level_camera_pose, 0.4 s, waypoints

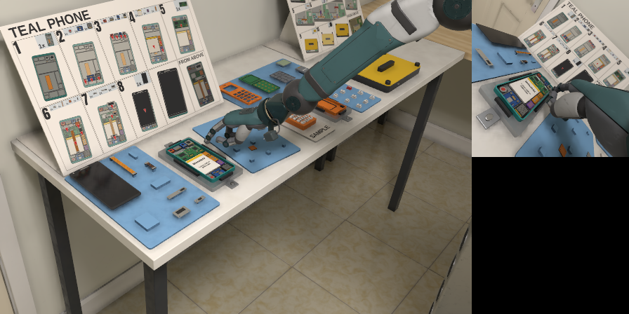R 35 673 975, -14 99 8, -85 -16 51, 0, tips 33 78 95, 29 110 122, 6 41 64. Base. Camera 1507, 4 58 81, 100 -7 0
R509668494486599508415484551000t500500500i500500500m500500500 B500500500

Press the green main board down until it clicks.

R506668493486599509415484551000t500501500m500500501 B500500501
